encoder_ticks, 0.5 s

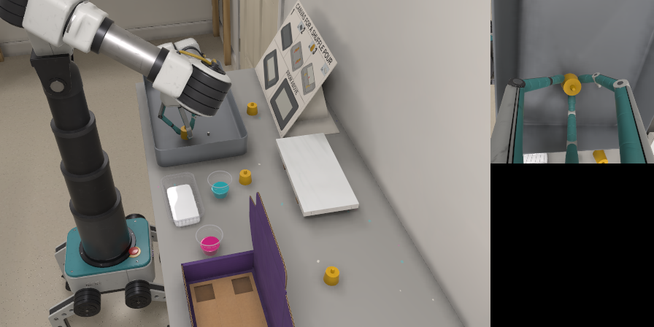R joints 63 23 -107 110 -135 68 -65, 319 41 32, 16 14 -98, 95 -29 11, 29, tips 0 -23 199, 17 9 199, -18 9 199. Torso joints 526. Base. Camera 261 -1229 1044, 14 73 -67, 98 -19 0
2760,2315,832,3303,509,2824,1311,29,0,-23,199,17,9,199,-18,9,199,526,0,0,2048

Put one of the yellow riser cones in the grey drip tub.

2747,2311,826,3283,496,2809,1308,14,0,-10,196,6,0,195,-5,-2,194,526,0,0,2048
